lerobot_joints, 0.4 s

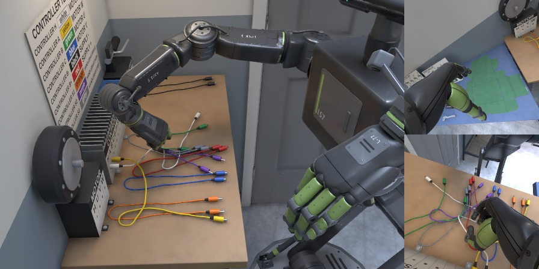R joints 99 21 -112 58 -66 107 62, 516 -237 951, 13 -44 -89, -92 29 -27, 7, tips 17 31 107, 18 63 108, 7 44 74, -10 40 66, -22 40 59. L joints 23 119 18 118 116 -79 34, 329 334 1232, 0 0 -100, -100 0 0, 96, tips 15 12 123, 21 -106 124, 4 -106 125, -13 -107 122, -28 -104 102. Torso joints 403. Base. Camera 579 612 1634, -19 -76 -63, -96 26 -2
{"right_j1.pos": 98.9, "right_j2.pos": 20.8, "right_j3.pos": -112.3, "right_j4.pos": 58.0, "right_j5.pos": -66.4, "right_j6.pos": 106.8, "right_j7.pos": 61.7, "right_grip.pos": 7, "right_thumb_x.pos": 17.2, "right_thumb_y.pos": 31.5, "right_thumb_z.pos": 106.6, "right_index_x.pos": 18.1, "right_index_y.pos": 62.7, "right_index_z.pos": 107.5, "right_middle_x.pos": 6.6, "right_middle_y.pos": 43.6, "right_middle_z.pos": 74.0, "right_ring_x.pos": -9.9, "right_ring_y.pos": 40.2, "right_ring_z.pos": 65.7, "right_little_x.pos": -21.7, "right_little_y.pos": 39.6, "right_little_z.pos": 59.2, "left_j1.pos": 23.4, "left_j2.pos": 119.0, "left_j3.pos": 17.9, "left_j4.pos": 118.2, "left_j5.pos": 116.2, "left_j6.pos": -79.0, "left_j7.pos": 33.7, "left_grip.pos": 100, "left_thumb_x.pos": 15.0, "left_thumb_y.pos": 12.0, "left_thumb_z.pos": 123.1, "left_index_x.pos": 21.1, "left_index_y.pos": -105.7, "left_index_z.pos": 124.2, "left_middle_x.pos": 4.0, "left_middle_y.pos": -106.2, "left_middle_z.pos": 125.3, "left_ring_x.pos": -12.6, "left_ring_y.pos": -106.9, "left_ring_z.pos": 121.5, "left_little_x.pos": -28.2, "left_little_y.pos": -104.4, "left_little_z.pos": 102.2, "t1.pos": 402.9, "forward.pos": 0.0, "left.pos": 0.0, "turn_left.pos": 0.0}

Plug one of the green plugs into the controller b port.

{"right_j1.pos": 96.7, "right_j2.pos": 26.2, "right_j3.pos": -109.9, "right_j4.pos": 54.6, "right_j5.pos": -53.2, "right_j6.pos": 106.2, "right_j7.pos": 84.9, "right_grip.pos": 7, "right_thumb_x.pos": 17.3, "right_thumb_y.pos": 31.6, "right_thumb_z.pos": 106.6, "right_index_x.pos": 18.1, "right_index_y.pos": 62.6, "right_index_z.pos": 107.5, "right_middle_x.pos": 6.6, "right_middle_y.pos": 43.7, "right_middle_z.pos": 74.1, "right_ring_x.pos": -9.9, "right_ring_y.pos": 40.3, "right_ring_z.pos": 65.0, "right_little_x.pos": -20.8, "right_little_y.pos": 38.9, "right_little_z.pos": 59.8, "left_j1.pos": 23.4, "left_j2.pos": 119.0, "left_j3.pos": 17.8, "left_j4.pos": 118.2, "left_j5.pos": 116.2, "left_j6.pos": -79.0, "left_j7.pos": 33.8, "left_grip.pos": 100, "left_thumb_x.pos": 15.0, "left_thumb_y.pos": 11.9, "left_thumb_z.pos": 123.1, "left_index_x.pos": 21.1, "left_index_y.pos": -105.6, "left_index_z.pos": 124.2, "left_middle_x.pos": 4.0, "left_middle_y.pos": -106.2, "left_middle_z.pos": 125.3, "left_ring_x.pos": -12.6, "left_ring_y.pos": -106.9, "left_ring_z.pos": 121.5, "left_little_x.pos": -28.2, "left_little_y.pos": -104.3, "left_little_z.pos": 102.2, "t1.pos": 403.3, "forward.pos": 0.0, "left.pos": -0.1, "turn_left.pos": 0.0}
